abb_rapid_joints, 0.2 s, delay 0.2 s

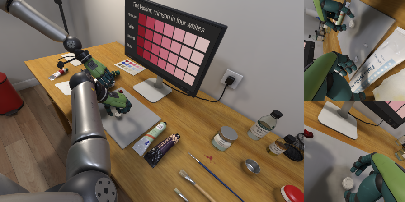R joints 43 -3 -86 85 3 -88 86, 439 159 37, 4 1 -100, 100 0 4, 44, tips 15 17 124, 23 76 125, 6 76 125, -10 41 66, -22 39 60. L joints 13 79 -52 105 97 -15 -78, 428 379 41, 42 15 -90, -33 94 1, 54, tips 15 -13 124, 21 -81 125, 4 -81 125, -12 -82 122, -28 -84 109. Camera 324 -261 520, 41 61 -68, 89 -44 13
T_ROB_R: MoveAbsJ [43.0,-3.1,-86.3,84.8,3.3,-87.8,86.4], vmax, fine, tool0;
T_ROB_R: g_MoveTo 44.1;
T_ROB_R: Set_thumb [15.2,17.2,124.0];
T_ROB_R: Set_index [23.5,76.4,125.0];
T_ROB_R: Set_middle [6.2,76.2,124.8];
T_ROB_R: Set_ring [-9.7,40.6,66.4];
T_ROB_R: Set_little [-21.5,39.4,60.0];
T_ROB_L: MoveAbsJ [12.6,79.1,-52.4,105.1,96.9,-14.9,-78.2], vmax, fine, tool0;
T_ROB_L: g_MoveTo 53.6;
T_ROB_L: Set_thumb [15.0,-12.6,124.4];
T_ROB_L: Set_index [21.0,-81.1,125.5];
T_ROB_L: Set_middle [4.0,-81.4,125.4];
T_ROB_L: Set_ring [-12.0,-82.2,121.7];
T_ROB_L: Set_little [-27.7,-83.7,109.2];

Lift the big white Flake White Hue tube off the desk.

T_ROB_R: MoveAbsJ [41.6,-3.4,-87.0,82.2,2.0,-85.3,87.1], vmax, fine, tool0;
T_ROB_R: g_MoveTo 44.5;
T_ROB_R: Set_thumb [15.3,16.8,124.0];
T_ROB_R: Set_index [23.5,76.6,125.0];
T_ROB_R: Set_middle [6.1,76.4,124.8];
T_ROB_R: Set_ring [-9.7,40.6,66.5];
T_ROB_R: Set_little [-21.4,39.4,60.1];
T_ROB_L: MoveAbsJ [11.4,76.0,-52.4,101.8,97.9,-14.0,-82.0], vmax, fine, tool0;
T_ROB_L: g_MoveTo 53.9;
T_ROB_L: Set_index [21.0,-81.3,125.5];
T_ROB_L: Set_middle [4.0,-81.5,125.4];
T_ROB_L: Set_ring [-12.0,-82.1,121.6];
